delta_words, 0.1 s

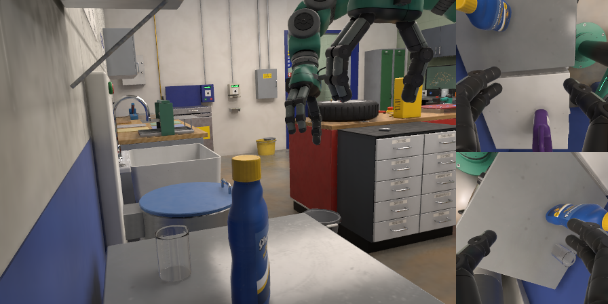R 166 103 736, -7 92 -40, -55 -36 -75, 90, tips 0 -55 146, 12 52 147, -12 52 147. L 198 13 469, -8 100 4, 99 7 13, 79, tips 0 50 146, 12 -47 147, -12 -47 147. Camera 384, -1 18 98, 100 5 0

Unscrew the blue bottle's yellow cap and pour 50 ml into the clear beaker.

R left 32 down 27 near 12 tipnear 9 cw 9 tipright 3 open 4t500498499i500503499m500503499 L left 29 up 1 away 19 tipnear 2 cw 26 tipleft 3 close 20t500487499i500515499m500515499
